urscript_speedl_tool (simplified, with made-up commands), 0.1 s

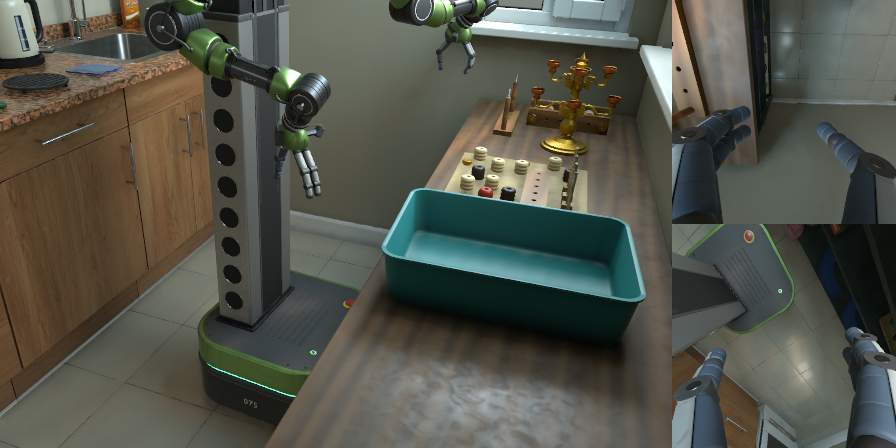R -83 573 1311, 4 100 -2, 63 -4 -77, 126, tips 0 -75 146, 12 74 147, -12 74 147. L 427 461 2090, 0 100 0, -91 0 42, 73, tips 0 46 146, 12 -45 147, -12 -45 147. Base. Camera 1376, 1 46 89, 100 -3 0

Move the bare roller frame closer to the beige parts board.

right: speedl(in_tool([0.000, 0.000, 0.000, 0.00, 0.00, 0.00]), a=5)
right: rq_move(0)
right: set_thumb([0.000, 0.000, 0.000])
right: set_index([0.000, 0.000, 0.000])
right: set_middle([0.000, 0.000, 0.000])
left: speedl(in_tool([0.000, 0.000, 0.000, 0.00, 0.00, 0.00]), a=5)
left: rq_move(105)
left: set_thumb([0.000, 0.000, 0.000])
left: set_index([0.000, 0.000, 0.000])
left: set_middle([0.000, 0.000, 0.000])
set_base([0.154, -0.081, 0.18])
